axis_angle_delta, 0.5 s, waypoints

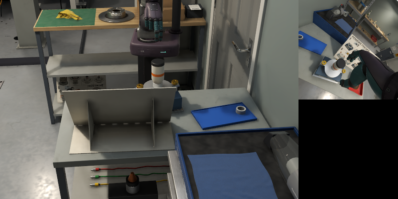R 565 77 335, 0 0 -100, 98 18 0, 72, tips 15 3 124, 24 90 125, 7 90 125, -10 40 66, -21 39 60. Base. Camera 2093 168 958, -84 -7 -53, -8 100 0

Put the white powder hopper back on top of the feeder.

done
